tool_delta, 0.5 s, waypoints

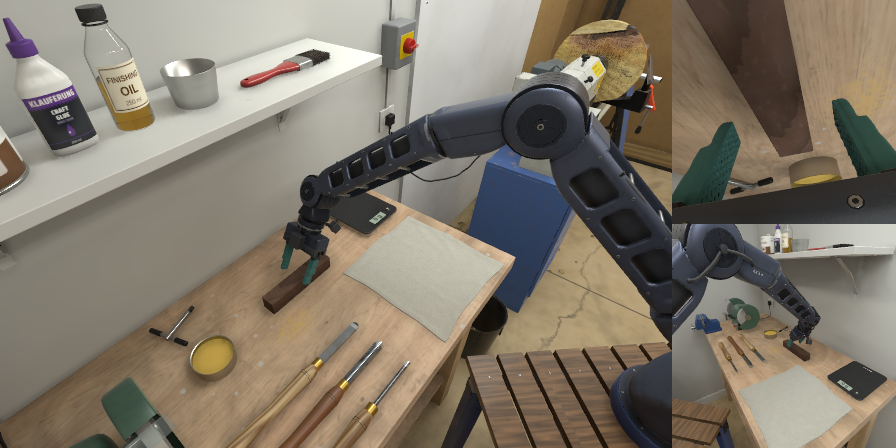R -132 739 660, -33 86 -38, 75 0 -66, 72. Camera 1682, -2 66 75, 100 4 0

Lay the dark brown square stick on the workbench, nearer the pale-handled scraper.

R520496532500500500500
